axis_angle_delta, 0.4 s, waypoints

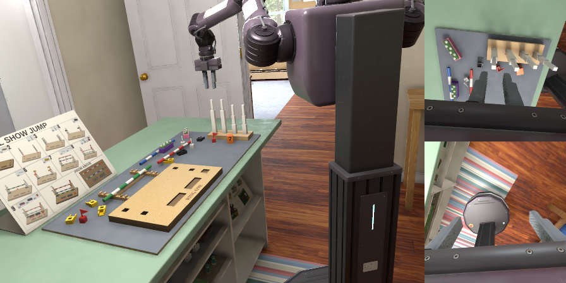R 420 -136 1099, 0 0 -100, 0 -100 0, 110. L 587 323 1069, 0 0 -100, -54 -84 0, 25. Base. Camera -974 511 1379, 93 -10 -34, -15 -98 -11

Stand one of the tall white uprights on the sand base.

right position: 0.0 0.0 0.0; rotation: 0.95 0.32 -0.04 0.1
left position: -0.1 0.4 -9.5; rotation: -0.03 0.88 0.47 0.1
base: 0.0 0.0 0.0
